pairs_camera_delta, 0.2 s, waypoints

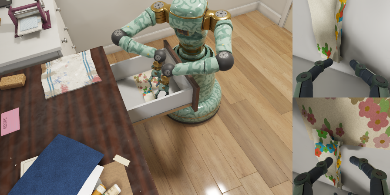R 42 -68 1295, -16 84 53, 92 -7 39, 22, tips 0 -17 96, 0 16 96. L 75 7 1223, -18 80 58, 92 -7 39, 22, tips 0 17 97, 0 -16 97. Camera 1528, -10 -65 -76

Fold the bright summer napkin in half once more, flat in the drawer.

R: position x=-7 y=-30 z=-36 rotation rx=+1.4 ry=+8.9 rz=+1.4 grip=-1 thumb thumb_x=+0 thumb_y=+0 thumb_z=+0 index index_x=+0 index_y=+0 index_z=+0 | L: position x=-7 y=-40 z=-64 rotation rx=+1.7 ry=+1.7 rz=-6.0 grip=+1 thumb thumb_x=+0 thumb_y=+0 thumb_z=+0 index index_x=+0 index_y=+0 index_z=+0
